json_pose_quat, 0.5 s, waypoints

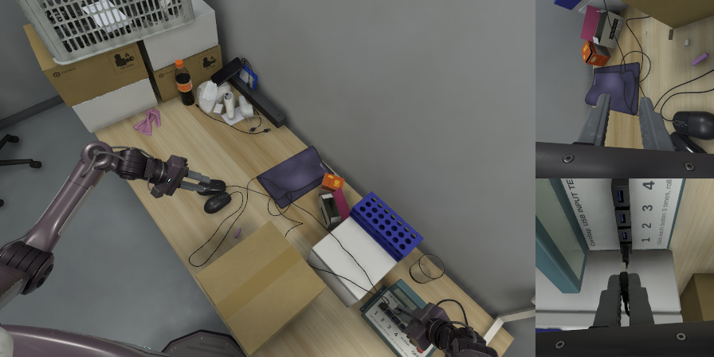R 349 -592 122, 43 38 -82, -75 66 -9, 7. L 578 33 270, 22 -77 -60, -43 48 -77, 28. Base. Camera 139 -210 1080, 52 6 -85, 16 -99 3
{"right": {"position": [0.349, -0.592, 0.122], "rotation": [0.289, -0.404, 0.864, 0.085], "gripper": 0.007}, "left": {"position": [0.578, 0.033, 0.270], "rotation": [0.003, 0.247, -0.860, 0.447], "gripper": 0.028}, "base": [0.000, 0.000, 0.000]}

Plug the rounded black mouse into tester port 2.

{"right": {"position": [0.348, -0.591, 0.099], "rotation": [0.288, -0.405, 0.864, 0.082], "gripper": 0.000}, "left": {"rotation": [0.003, 0.247, -0.859, 0.448]}}
